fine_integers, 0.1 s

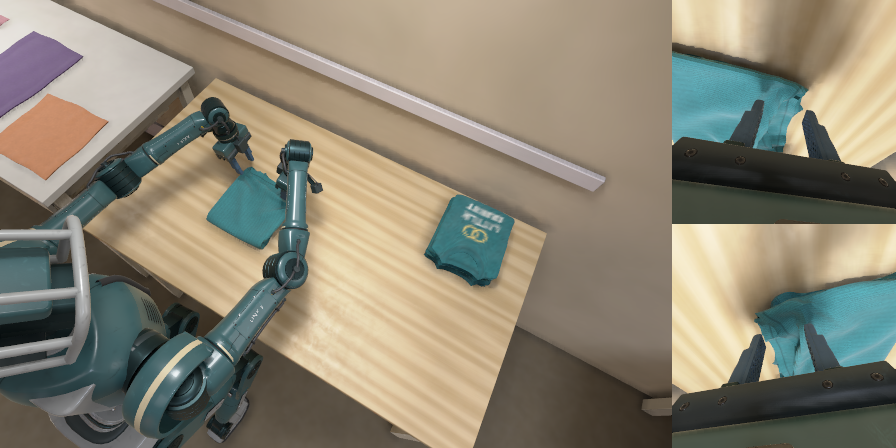R 621 -81 874, 0 22 -98, -100 -2 0, 49. L 629 88 874, 2 -23 -97, 100 1 2, 48. Base. Camera 129 -481 1844, 42 20 -89, 49 -87 3
62090,-8135,87385,-21243,20832,2344,4874,62891,8769,87387,20862,20921,-2176,4833,0,0,0

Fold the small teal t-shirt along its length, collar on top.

59302,-8439,88904,-21449,20240,1914,5179,59696,9027,88868,21068,20358,-1865,5138,-5,-9,0
